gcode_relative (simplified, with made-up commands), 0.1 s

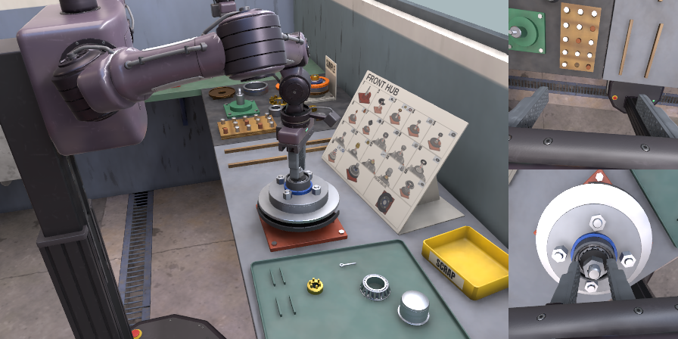R 460 -113 158, 0 0 -100, -60 -80 0, 33. L 403 435 344, 0 0 -100, 0 -100 0, 110. Base. Camera 199 -1010 705, 15 85 -50, 98 -21 -7

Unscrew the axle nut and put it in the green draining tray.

T1 G91 G1 X0.4 Y-0.3 Z-0.4 A-0.2 B0.2 C-11.7 S32.9
